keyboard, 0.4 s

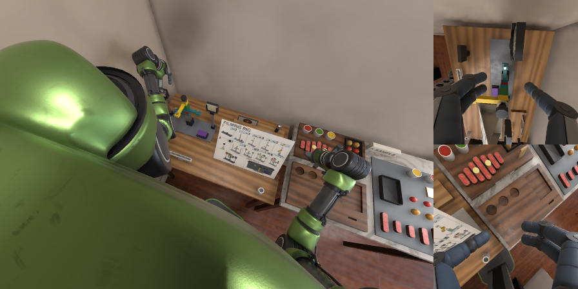R 462 690 221, 41 91 4, 57 -22 -79, 46, tips 0 -32 129, 12 31 131, -12 31 131. L -297 692 709, -1 100 -3, 39 3 92, 63, tips 0 41 145, 12 -40 146, -12 -40 147. Base. Camera 1029, 0 90 43, 100 0 0

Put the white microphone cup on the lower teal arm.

R> a3 r11 w8 k3 q12 l11 x1 L> d72 s60 e13 x1
